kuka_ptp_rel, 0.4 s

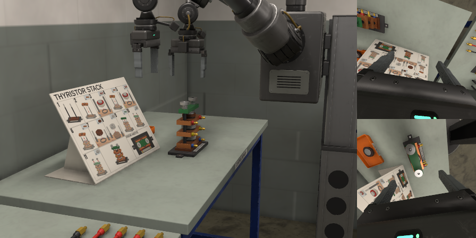R joints 124 -1 -100 106 -70 29 116, 414 21 288, 1 0 -100, -99 11 -1, 110. L joints 143 39 -130 118 -70 34 161, 448 312 328, 0 0 -100, 0 100 0, 110. Torso joints 749. Base. Camera -77 1575 487, 31 -92 -22, -95 -32 0

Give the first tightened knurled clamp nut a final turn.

R: PTP_REL {A1 5.40, A2 6.06, A3 -2.05, A4 4.51, A5 2.19, A6 4.04, A7 -1.35}
L: PTP_REL {A1 0.06, A2 0.31, A3 -0.16, A4 0.00, A5 -0.05, A6 -0.07, A7 -0.31}
